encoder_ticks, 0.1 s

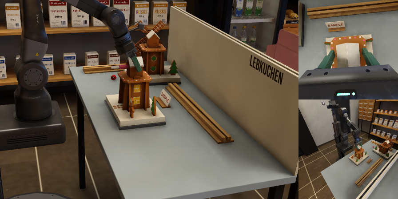R joints -4 10 109 -4 35 7, 478 -43 221, 44 -1 -90, -1 -100 0, 77. Torso joints 426. Base. Camera -9 -1570 775, 31 86 -40, 95 -32 4
2000,2162,3294,2003,2442,2133,77,426,0,0,2048

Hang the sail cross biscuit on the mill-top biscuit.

2000,2156,3290,2004,2452,2132,77,426,0,0,2048
